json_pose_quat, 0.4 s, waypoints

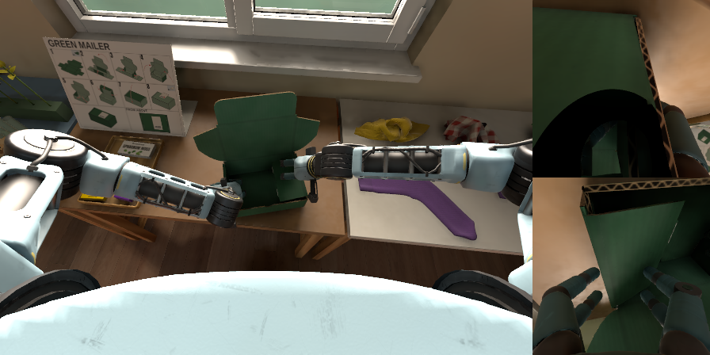R 450 -88 859, 41 28 -87, -15 96 24, 57, tips 18 -36 131, 19 37 132, -19 36 131, -19 -35 131. L 414 122 812, 60 14 -79, -22 98 0, 13, tips 18 14 129, 19 -15 128, -19 -11 130, -19 11 130. Base. Head 0 62. Camera 116 -1 1445, 47 0 -88, 0 -100 0
{"right": {"position": [0.450, -0.088, 0.859], "rotation": [0.216, -0.046, 0.966, 0.137], "gripper": 0.057, "thumb": [0.018, -0.036, 0.131], "index": [0.019, 0.037, 0.132], "middle": [-0.019, 0.036, 0.131], "ring": [-0.019, -0.035, 0.131]}, "left": {"position": [0.414, 0.122, 0.812], "rotation": [0.323, -0.103, 0.940, 0.037], "gripper": 0.013, "thumb": [0.018, 0.014, 0.129], "index": [0.019, -0.015, 0.128], "middle": [-0.019, -0.011, 0.130], "ring": [-0.019, 0.011, 0.130]}, "base": [0.000, 0.000, 0.000], "head": [0.002, 1.082]}

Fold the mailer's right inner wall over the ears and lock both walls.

{"right": {"position": [0.449, -0.090, 0.839], "rotation": [0.267, -0.048, 0.957, 0.104], "index": [0.019, 0.037, 0.131], "middle": [-0.019, 0.036, 0.130], "ring": [-0.019, -0.036, 0.131]}, "left": {"position": [0.416, 0.123, 0.809], "rotation": [0.339, -0.101, 0.935, 0.035], "gripper": 0.012, "thumb": [0.019, 0.013, 0.128], "middle": [-0.019, -0.001, 0.126], "ring": [-0.019, 0.001, 0.125]}, "head": [0.000, 1.081]}
